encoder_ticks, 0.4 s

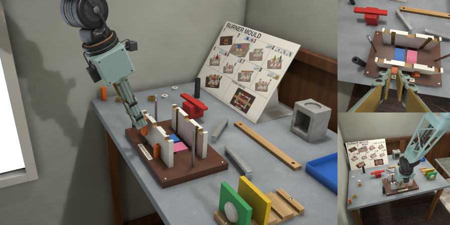R joints -7 40 112 -14 8 19, 860 95 112, 36 1 -93, 3 -100 0, 15. Torso joints 123. Base. Camera 581 -729 571, 37 81 -45, 91 -41 0
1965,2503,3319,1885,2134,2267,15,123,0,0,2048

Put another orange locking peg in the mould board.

1963,2521,3320,1800,2118,2366,0,123,0,0,2048
